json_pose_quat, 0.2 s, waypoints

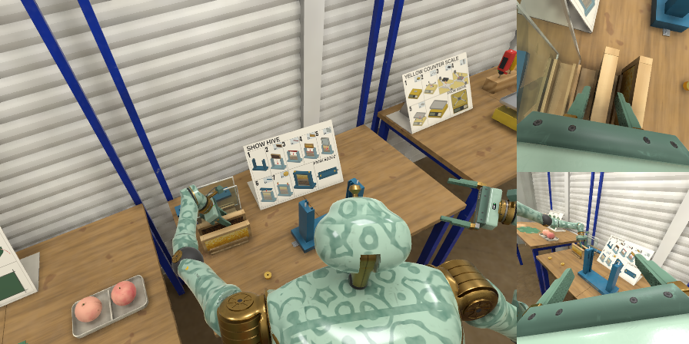R 363 -385 363, 54 84 -7, 78 -47 40, 110. L 626 316 92, 10 -47 -88, -97 -23 2, 45. Base. Camera -203 172 1139, 72 -1 -70, -11 -99 -9
{"right": {"position": [0.363, -0.385, 0.363], "rotation": [0.194, -0.557, -0.474, -0.654], "gripper": 0.110}, "left": {"position": [0.626, 0.316, 0.092], "rotation": [0.159, 0.762, -0.598, 0.190], "gripper": 0.045}, "base": [0.000, 0.000, 0.000]}

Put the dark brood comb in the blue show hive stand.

{"left": {"position": [0.627, 0.315, 0.085], "rotation": [0.157, 0.763, -0.598, 0.190]}}
